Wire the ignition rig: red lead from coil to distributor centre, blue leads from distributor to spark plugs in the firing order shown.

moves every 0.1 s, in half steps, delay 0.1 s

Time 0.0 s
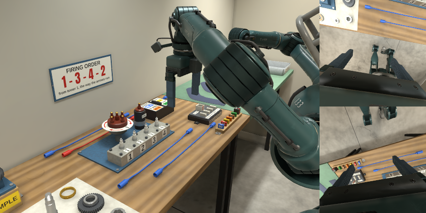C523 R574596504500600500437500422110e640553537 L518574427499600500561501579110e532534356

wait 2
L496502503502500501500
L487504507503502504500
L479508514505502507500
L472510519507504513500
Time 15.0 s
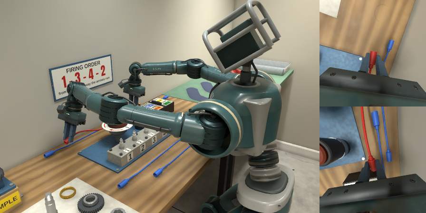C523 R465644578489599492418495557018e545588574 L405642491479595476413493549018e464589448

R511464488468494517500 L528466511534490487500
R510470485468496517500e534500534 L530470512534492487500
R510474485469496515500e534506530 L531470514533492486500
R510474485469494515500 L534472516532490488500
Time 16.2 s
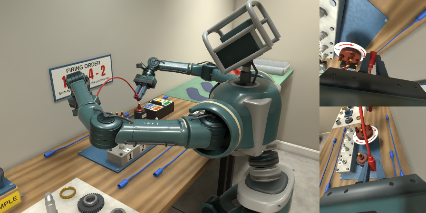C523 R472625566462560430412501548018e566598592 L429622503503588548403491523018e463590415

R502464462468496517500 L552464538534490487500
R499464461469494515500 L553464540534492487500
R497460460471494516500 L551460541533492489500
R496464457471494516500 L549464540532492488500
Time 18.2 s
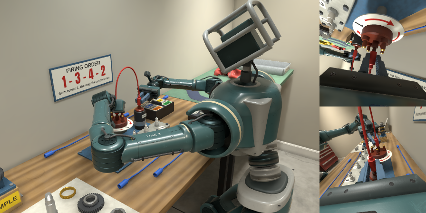C523 R475625551458516411410499543018e572618593 L453623520507555583400499509018e467600402

R497542501 L498542499491500500500
R497548501507500495500 L498550499489502499500
R497546501 L498546499
hold
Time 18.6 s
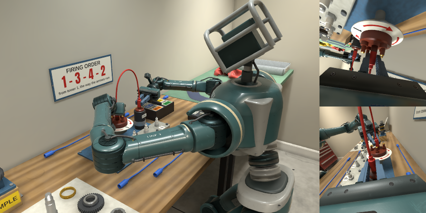C523 R475627551458516411410498543018e572620593 L453625520506555583400498509018e467601402

L498544499488500498500
hold
hold
R497532501506500494500 L498532499490502497500
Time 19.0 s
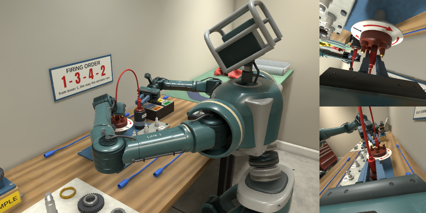C523 R475627551457516411410498543018e572620593 L453625520506555583400498508018e467601402

R497520501503500495500 L499518497493502496500
R497508501 L499506497496502498500
R499500502502500496500 L499498497
R499498502 L499496497498500499500
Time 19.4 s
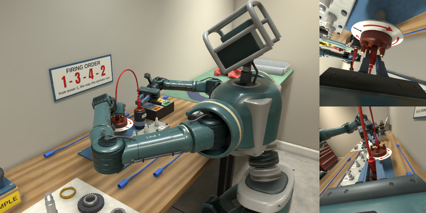C523 R475627551458517411410500543018e572620593 L453625520507555583400499509018e467601402

R499496502500500500500
hold
hold
R499496502499500502510 L499496497500500500510
R499496502499500502509 L499496497500500500509
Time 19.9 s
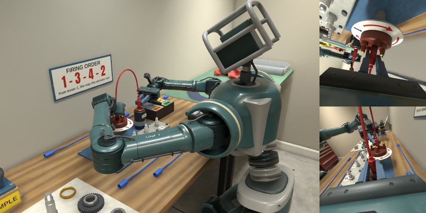C523 R475627551458517411409500542018e572619593 L453625520507556583400499509019e467601402

R500500500500500500500
hold
R509500509504502497500e509486509 L499492490497500501500
R520500529511502492500e510486510 L498474474492502502500e505480487
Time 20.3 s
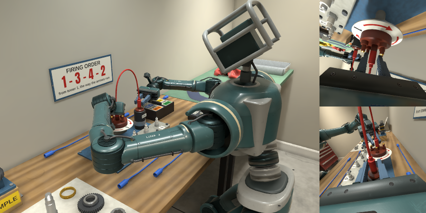C523 R475627551458517411409500542027e572619593 L453624519507556582400499509027e467601402

R533500540519502490500e530466521 L501458464485504506500e504468488
R543506537526502487500 L509450466477508508500
R552510530530502482500 L514456474470508509500
R556514519531502480500 L519468485469508511500
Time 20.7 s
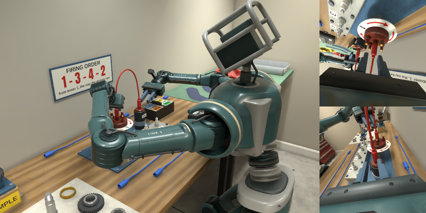C523 R483627559459534416410501544027e578613597 L454615512507567574401496513027e468595400

R554518509531504480513 L524486493468510512513
R553518504533502481500 L526500494467510511500
R553518499532502483500 L526512494467508511500
R553520495530502482500 L526520489468508512500
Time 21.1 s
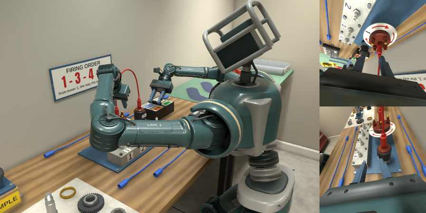C523 R495630561464559428411502546039e588604601 L459612510505583555403492521040e466588407

R553518490531502480500 L528528486468508512500
R552516487531502480500 L527534480468508512500
R551518486533502481500 L526538473468510512500
R549518486533502481500 L524540468468510512500
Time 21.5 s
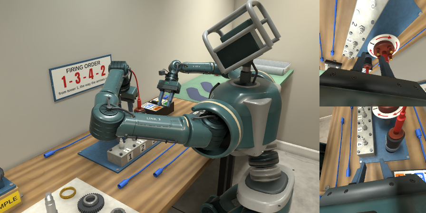C523 R506634559472578444413503549040e594598602 L465619506499594533405489529040e465583414

R546514482531502480500 L522544460467508511500
R547514480531502480500e496462495 L520544451467508511500
R545514479531502480500e488462493 L517544443468508512500e501492503
R545512476531502480500 L516542438468508512500e502492496
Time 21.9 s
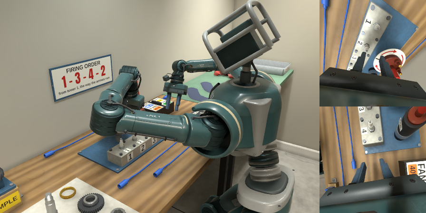C523 R516637555483592465414504551040e595591601 L469628497492599510408489538040e464582418

R543510475533502481500 L511540429469508511500
R541510475533502481500 L508538418467508511500
R538510473531504480500 L504534409467508511500
R536510472531504480500 L501530402468508512500
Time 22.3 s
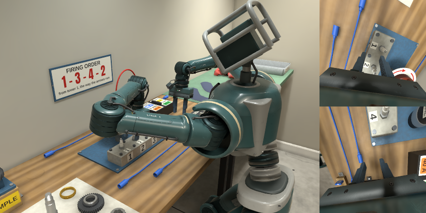C523 R526639549496599489416503553040e590584599 L472636480483598486412491546040e465581415

R533510472531502480500 L496524398469508511500e510504456
R531512472531502480500 L493518396469508511500e517488452
R528516474530502482500 L489514399471508512500e522480451
R522518480529502484500 L487512402474506511500e522494446
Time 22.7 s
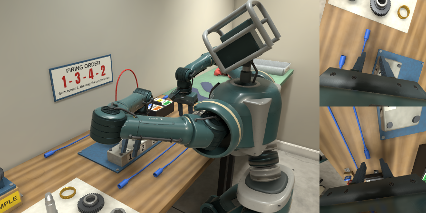C523 R533642543510599512417502556040e577577594 L471641458474590466415495553040e467582406

R517520486526502485500 L487512420477506508500e517510457
R509520491521502486500 L489516444480504507500e506512476
R504516497514502492500 L493514467486502504500
R502508501 L498508487493502501500
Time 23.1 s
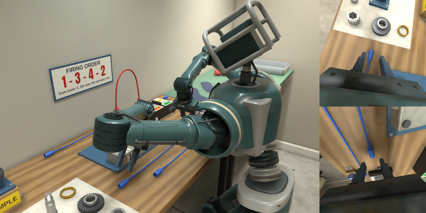C523 R536646540521593530418500557040e564574586 L469644443467582454418499557040e471582397

hold
hold
hold
R502528501 L496528495502498501500
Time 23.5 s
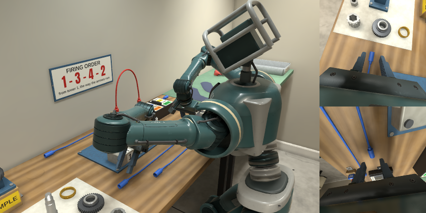C523 R536646541521593531418500557040e562574585 L469645442467582452418500557040e471583397

R505554503501500498500 L491556491
R505560503 L491564491
R501550503 L496552495
R501534503 L498532499
